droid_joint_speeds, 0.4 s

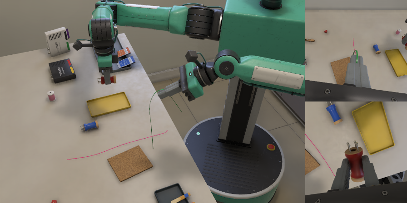R joints 126 98 -104 119 -84 110 -89, 375 -536 201, 0 0 -100, -93 -37 0, 22. L joints 103 3 -86 92 -97 38 -155, 531 -292 316, 22 -82 -53, -96 -26 0, 0. Torso joints 544. Camera 1264 -126 1000, -70 -19 -69, -25 97 -1

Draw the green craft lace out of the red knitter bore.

[-0.37, 0.35, 0.10, 0.15, -0.22, -0.21, -0.59, 1.00, -0.06, -0.53, -0.03, -0.89, 0.13, 0.02, -0.26, 1.00, 0.000]
